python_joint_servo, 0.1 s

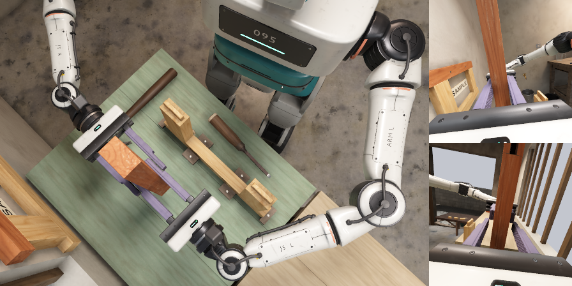R joints 46 63 -56 106 -18 35 -93, 496 -99 364, 30 95 0, 95 -30 1, 66. L joints 84 21 -95 66 3 63 -100, 491 -108 395, -30 -95 0, -95 30 0, 36. Torso joints 391. Base. Camera 513 68 1144, -19 -9 -98, -44 90 0
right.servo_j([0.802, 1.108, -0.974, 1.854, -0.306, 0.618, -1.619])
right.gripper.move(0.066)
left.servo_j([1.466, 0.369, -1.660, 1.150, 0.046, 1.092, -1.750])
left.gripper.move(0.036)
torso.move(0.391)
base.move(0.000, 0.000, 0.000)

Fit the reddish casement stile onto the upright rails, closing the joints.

right.servo_j([0.788, 1.121, -0.964, 1.857, -0.296, 0.628, -1.629])
left.servo_j([1.467, 0.371, -1.658, 1.153, 0.049, 1.090, -1.751])
left.gripper.move(0.025)
